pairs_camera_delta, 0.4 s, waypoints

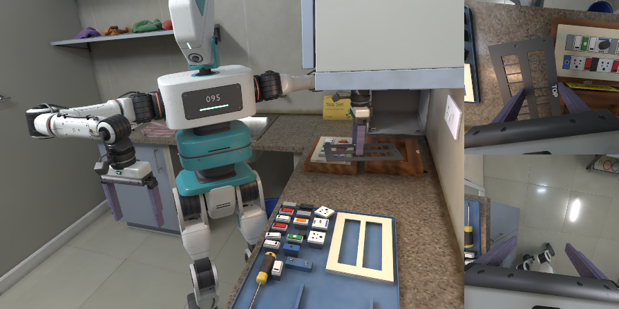R -255 174 906, 11 91 39, -92 -6 39, 128. L 482 -30 1280, 10 91 39, 17 -41 90, 86. Base. Camera 666, -11 -91 -39

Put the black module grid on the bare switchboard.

R: position x=+0 y=+0 z=+0 | L: position x=+73 y=-24 z=+35 rotation rx=+3.2 ry=+29.6 rz=+12.3 grip=-10 | base forward=+0 left=+0 turn_left=+0.0
